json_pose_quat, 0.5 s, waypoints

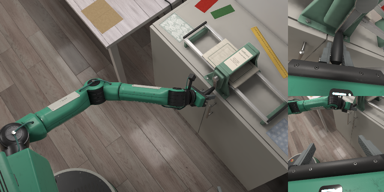R 631 -220 1071, 22 81 -54, 97 -25 1, 110. L 905 166 819, 82 -5 -57, 22 -89 39, 23. Camera 483 -273 2151, 10 39 -92, 92 -40 -7
{"right": {"position": [0.631, -0.220, 1.071], "rotation": [0.290, -0.692, -0.540, -0.382], "gripper": 0.110}, "left": {"position": [0.905, 0.166, 0.819], "rotation": [0.127, 0.864, 0.193, 0.448], "gripper": 0.023}}

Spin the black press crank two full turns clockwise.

{"right": {"position": [0.631, -0.219, 1.071], "rotation": [0.289, -0.692, -0.541, -0.382]}, "left": {"position": [0.894, 0.184, 0.822], "rotation": [0.134, 0.862, 0.197, 0.447], "gripper": 0.072}}
